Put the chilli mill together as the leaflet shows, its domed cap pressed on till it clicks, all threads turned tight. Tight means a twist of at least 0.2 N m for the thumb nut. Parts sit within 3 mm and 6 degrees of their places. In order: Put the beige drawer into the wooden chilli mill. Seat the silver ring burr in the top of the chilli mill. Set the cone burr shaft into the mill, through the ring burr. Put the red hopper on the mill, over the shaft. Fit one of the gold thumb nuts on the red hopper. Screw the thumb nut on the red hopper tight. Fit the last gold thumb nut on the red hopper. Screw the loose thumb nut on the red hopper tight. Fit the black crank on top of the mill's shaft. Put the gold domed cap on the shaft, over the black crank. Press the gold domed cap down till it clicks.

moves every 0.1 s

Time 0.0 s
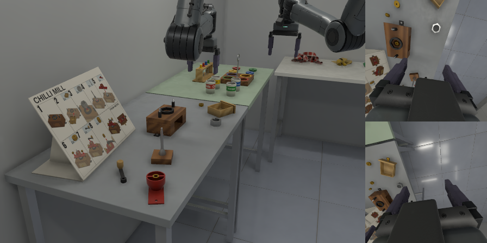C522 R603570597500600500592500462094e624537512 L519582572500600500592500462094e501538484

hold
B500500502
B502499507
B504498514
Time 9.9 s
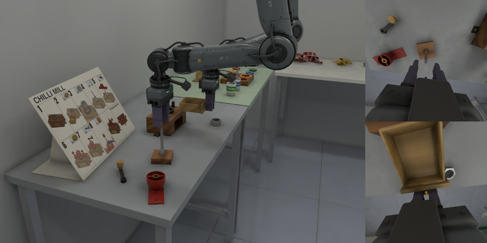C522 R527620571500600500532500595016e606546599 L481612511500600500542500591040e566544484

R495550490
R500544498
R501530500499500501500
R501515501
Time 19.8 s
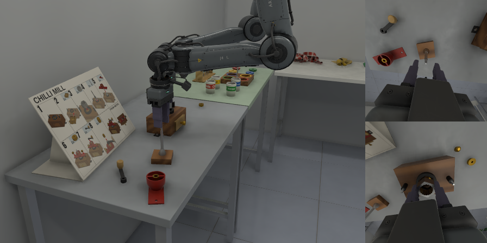C522 R482619584500600500538500593041e569542595 L481612511500600500542500591040e566544484

hold
R501501501
R501503501
R501504500
R500504500e499500504
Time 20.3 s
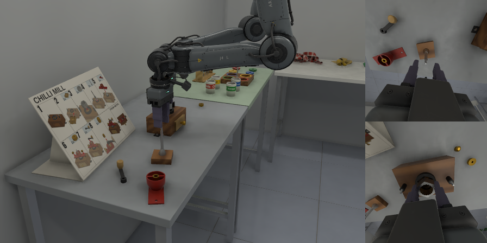C522 R482620584500600500538500593041e569542595 L481612511500600500542500591040e566544484

R499504500e498500506
R499504501
R500504499500500500500
R500504499
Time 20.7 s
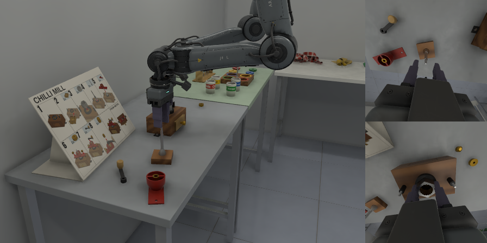C522 R482622584500600500538500593041e568542596 L481612511500600500542500591040e566543484

R500504500
R500504501
R500505500
hold
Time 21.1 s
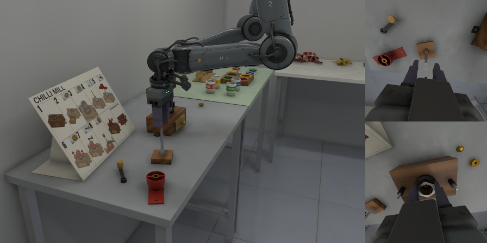C522 R482625584500600500538500593041e567542596 L481612511500600500542500591040e566543484

R500501500
hold
hold
R500501500500500500514
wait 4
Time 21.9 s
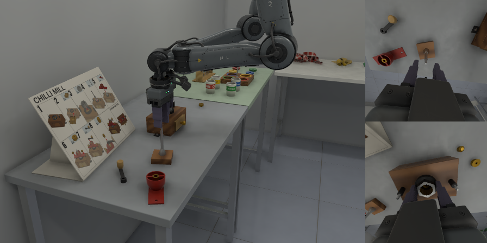C522 R482625584500600500538500593049e567542596 L481612511500600500542500591040e566544484

hold
hold
hold
R500492500 L500506500
R500477500 L500517500
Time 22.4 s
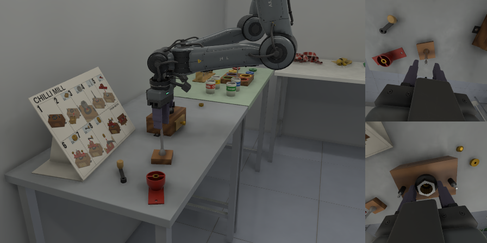C522 R482624584500600500538500593055e568542596 L481613511500600500542500591040e566544485

R504465506500498500490 L501525500
R510458517500495500500 L500525500
R519470531500490500500 L500523500
R526494544500485500500 L500520500
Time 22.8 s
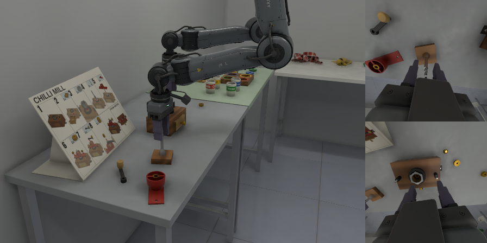C522 R486608591499600500530500595055e576545601 L481623511500600500542500591040e565544488

R532514552500482499500 L501515500500500500460
R533522554501482499500
R532523554501482500500
R532522553500482500500
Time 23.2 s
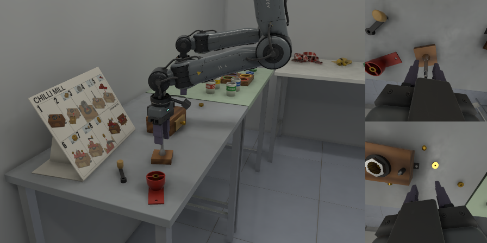C522 R502617617500600500500500600045e589547605 L481627511500600500542500591030e564544490

R533522553500482500500
R532523553500482500500 L500500500
R531523552500483500500
R530523550501484500500
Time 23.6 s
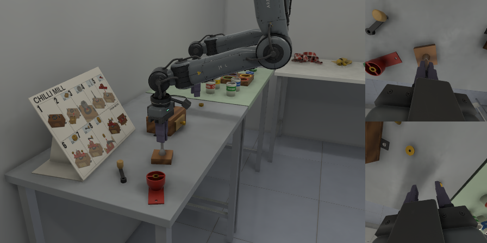C522 R516627640500600500473500596045e596547609 L482627511500600500542500591009e565544490

R525523540501486500500
R516521526500491500500
R507514513500496500500
R502506505
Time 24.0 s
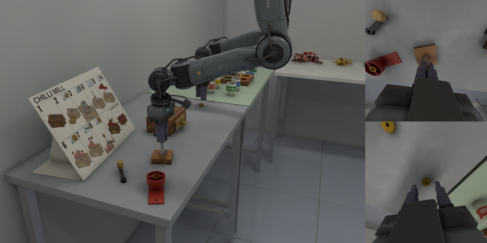C522 R522635650500600500462500593045e597546616 L482627511500600500542500591009e565544490

hold
R500500499500500500500
hold
L500495500
L500484500
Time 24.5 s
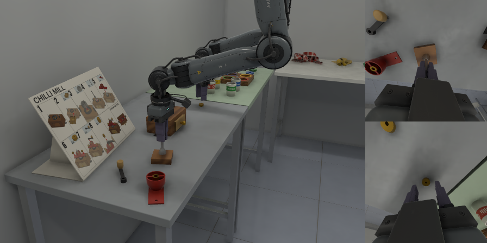C522 R522635650500600500462500592045e597546616 L482625511500600500542500591009e565544489

L500476510500501500500
L500474527500504500500
L500475543500506500500
L500476552500506500500
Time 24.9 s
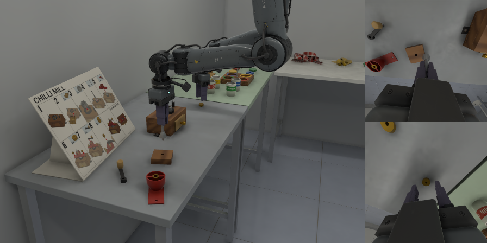C522 R522635650500600500462500592045e597546616 L482614524500600499547501588009e562545484

L500476556500507500500
L500476558501507500500
L500477558501507500500
L501477558500508500500
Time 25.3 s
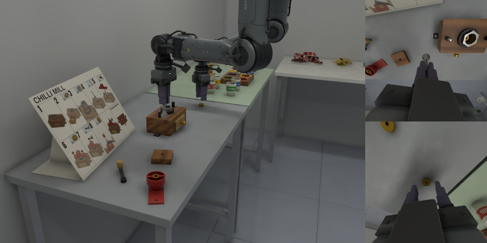C522 R522635650500600500462500592045e597546616 L482604550499600499556501583009e547547485

L500477558500508500500
L500477558501507499500
L501483557501507499500
L501494556500507500500
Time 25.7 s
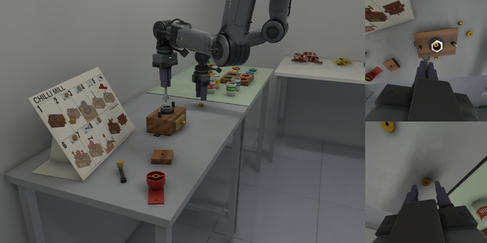C522 R522635650500600500462500592045e597546616 L482596575500600499565500576009e534546499

L501506543500505500500
L500515522501503500500
L500520506
L500519500
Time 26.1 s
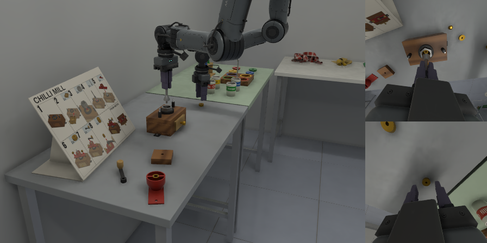C522 R522635650500600500462500592045e597546616 L482603584500600500568500573009e532544509

L500515500
L500512500
L500508499
hold
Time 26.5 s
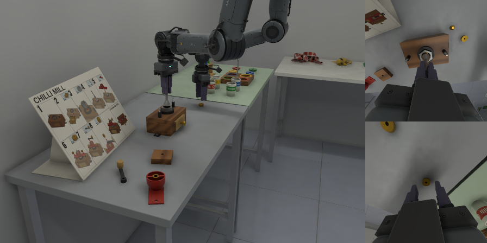C522 R522635650500600500462500592045e597546616 L482607584500600500568500573009e533544510

hold
L500500500
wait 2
L500501500
L499502500
L499504500
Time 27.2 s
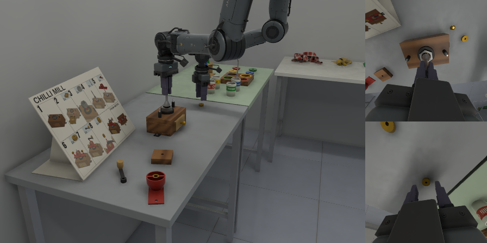C522 R522635650500600500462500592045e597546616 L482608584500600500568500573009e533544510

L500505500
L500505500
L500505499
L500505500
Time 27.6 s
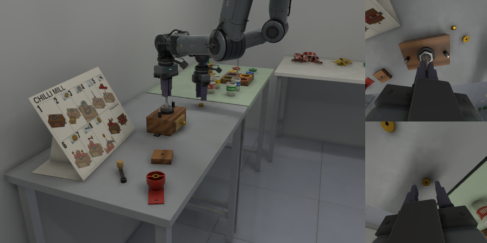C522 R522635650500600500462500592045e597546616 L482610584500600500568500573009e533544510

L500506500
L500505500
L499505500
L500505500
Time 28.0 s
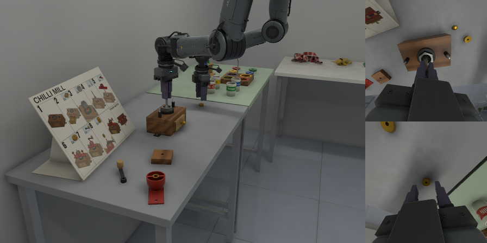C522 R522635650500600500462500592045e597546616 L482613583500600500568500573009e533544511

L500505500
L500505500
L500504500
hold
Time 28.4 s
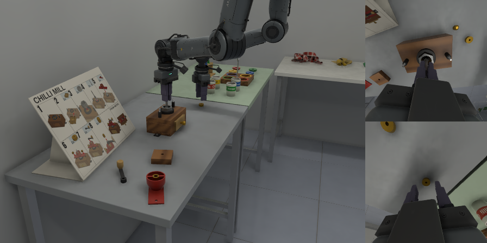C522 R522635650500600500462500592045e597546616 L482615583500600500568500573009e534544511

hold
L500500500500500500522
hold
hold
hold
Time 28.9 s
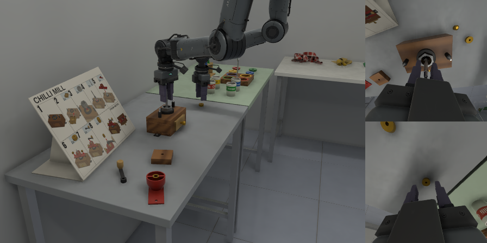C522 R522635650500600500462500592045e597546616 L482615583500600500568500573027e534544511

hold
hold
L500498500500500500540
L500487500500500500540
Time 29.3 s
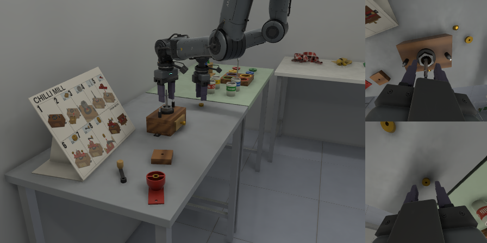C522 R522635650500600500462500592045e597546616 L482614583500600500568500573052e534544511

L500473500500500500537
L500457499
L500450495500499500500
L499464477500495500500
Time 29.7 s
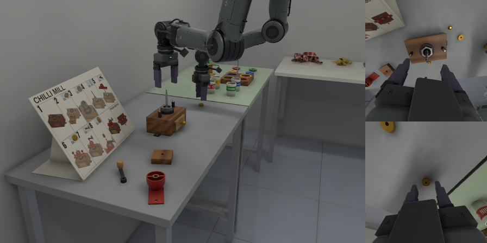C522 R522635650500600500462500592045e597546616 L482598583500600500568500574082e532545507

L499486456499491500500
L499506444499489500500
L498516442500488500500
L499520442500488500500
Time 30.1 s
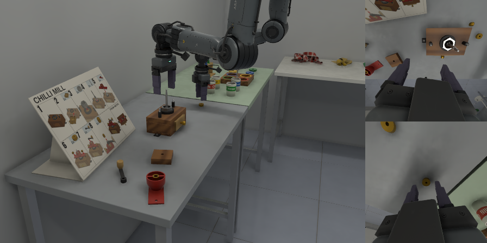C522 R522635650500600500462500592045e597546616 L482599558500600500554500584082e539547491

L499520442500488500500
L498520442500489500500
L498520443499489500500
L499520443499488500500
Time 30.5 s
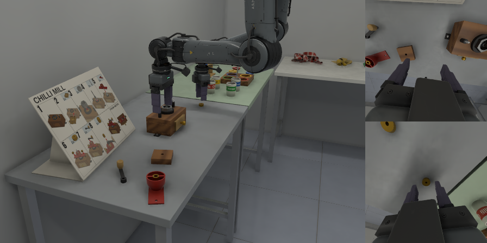C522 R522635650500600500462500592045e597546616 L481607532500600500538500592082e553546482

L498520442500488500500
L498520443500489500500
L498520443499489500500
L498520443499488500500
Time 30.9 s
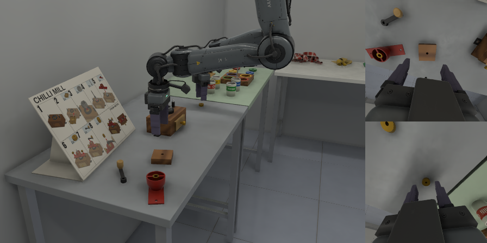C522 R522635650500600500462500592045e597546616 L480616506500600500521500598082e565544487

L498519443500488501500
L498519443500489501500
L498520443499489500500
L498519446499489500500e486504508
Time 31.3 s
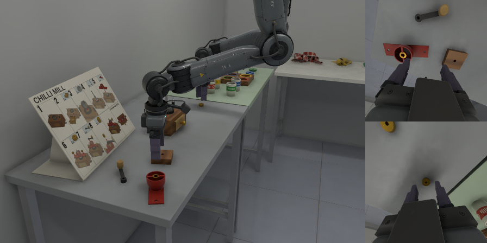C522 R522635650500600500462500592045e597546616 L480625481500600500504500600082e565544497

Re501500504 L498517451500490500500e484504503
L499513461500492500500
L499509474500494500500
L499504488
